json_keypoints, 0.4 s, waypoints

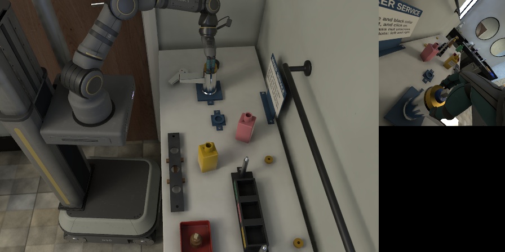R 469 190 140, 0 0 -100, 2 -100 0, 40, tips 9 13 104, 19 66 105, 4 65 106. Base. Camera 428 -743 1007, -2 60 -80, 100 4 0
{"arm": {"points": [468.2, 189.8, 259.7, 468.1, 220.0, 139.7, 469.1, 159.6, 139.7], "thumb": [9.1, 12.7, 104.4], "index": [19.1, 66.0, 105.2], "middle": [3.6, 65.3, 105.5]}, "base": [0.0, 0.0, 0.000]}

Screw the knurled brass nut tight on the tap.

{"arm": {"points": [469.1, 191.0, 260.1, 472.1, 213.2, 140.0, 466.5, 168.1, 140.1], "thumb": [18.7, 33.6, 100.5], "index": [17.2, 51.5, 102.5], "middle": [3.7, 57.4, 103.6]}, "base": [-0.1, -0.1, 0.000]}
